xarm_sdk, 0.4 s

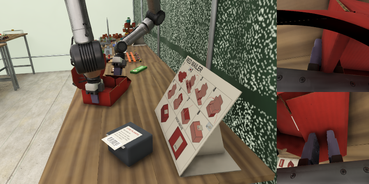R 219 -164 877, -15 42 -90, 29 -85 -44, 19. L 125 107 829, 0 0 -100, 33 -94 0, 9. Base. Camera -653 741 1277, 57 -72 -39, -80 -60 -4
right.set_servo_cartesian([218.8, -163.7, 877.1, -153.6, 0.0, 19.2])
right.set_gripper_position(169)
left.set_servo_cartesian([125.2, 107.2, 829.1, -180.0, -0.1, 19.3])
left.set_gripper_position(82)
base.move(0.0, 0.0, 0.0)

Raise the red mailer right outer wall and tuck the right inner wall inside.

right.set_servo_cartesian([223.1, -175.9, 862.9, -148.0, -0.1, 19.2])
right.set_gripper_position(594)
left.set_servo_cartesian([124.1, 107.2, 820.1, -180.0, -0.1, 19.7])
left.set_gripper_position(0)
base.move(0.0, -0.1, 0.0)
